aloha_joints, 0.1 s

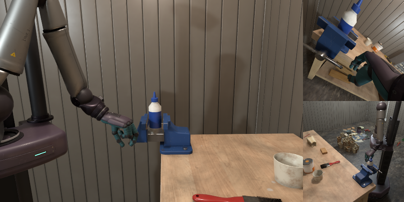R joints -78 27 12 135 -120 42 156, 163 384 66, 14 14 -98, 70 69 20, 19, tips 15 26 124, 24 59 125, 6 61 125, -10 40 66, -21 39 60. Torso joints 733. Camera 798 -53 393, -73 65 -22, 67 74 -3
[-1.361, 0.479, 0.204, 2.363, -2.091, 0.727, 2.719, 0.20, 0.015, 0.026, 0.124, 0.024, 0.059, 0.125, 0.006, 0.061, 0.125, -0.010, 0.040, 0.066, -0.021, 0.039, 0.060, 0.733]

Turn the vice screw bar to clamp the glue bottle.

[-1.359, 0.620, 0.207, 2.340, -2.191, 0.787, 2.836, 0.17, 0.015, 0.025, 0.124, 0.024, 0.054, 0.125, 0.006, 0.057, 0.125, -0.010, 0.040, 0.066, -0.021, 0.039, 0.060, 0.733]
